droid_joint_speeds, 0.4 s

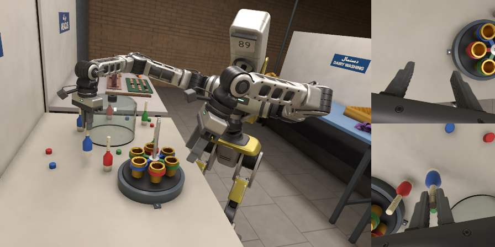R joints 110 55 -113 66 -77 89 11, 517 -427 170, 0 0 -100, -4 -100 0, 12. L joints 113 14 -102 58 -62 77 -17, 578 28 277, 17 -30 -94, -87 -50 0, 60. Torso joints 330. Base. Camera 1072 220 571, -84 -38 -39, -46 87 16

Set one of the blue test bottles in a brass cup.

[0.11, -0.52, 0.02, -0.25, 0.20, 0.15, 0.51, 1.00, 0.00, 0.00, 0.00, 0.00, 0.00, 0.00, 0.00, 0.45, 0.001, 0.000, 0.000, 0.000]
